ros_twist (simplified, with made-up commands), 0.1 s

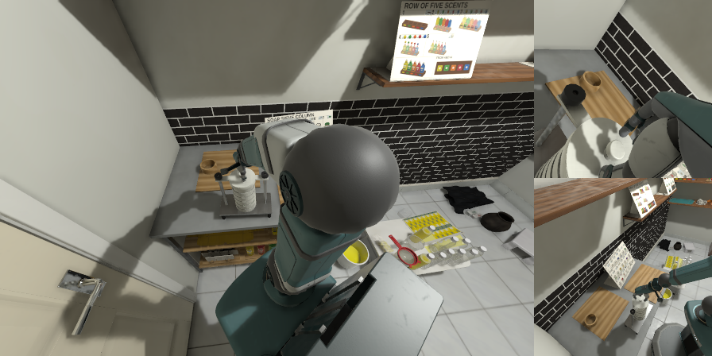R 445 -109 1070, 3 1 -100, 94 -33 3, 29, tips 15 17 124, 15 77 125, 6 44 73. Base. Head -39 49. Camera 1 123 1598, 51 -42 -75, -63 -77 0

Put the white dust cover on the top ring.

twist: {linear: {x: 0.001, y: 0.000, z: 0.138}, angular: {x: 0.00, y: 0.00, z: 0.00}}
gripper: {position: 0.029}
thumb: {thumb_x: 0.000, thumb_y: 0.000, thumb_z: 0.000}
index: {index_x: 0.000, index_y: 0.000, index_z: 0.000}
middle: {middle_x: 0.000, middle_y: 0.000, middle_z: 0.000}
cmd_vel: {linear: {x: 0.000, y: 0.000}, angular: {z: 0.00}}
head: {pan: 0.00, tilt: 0.00}
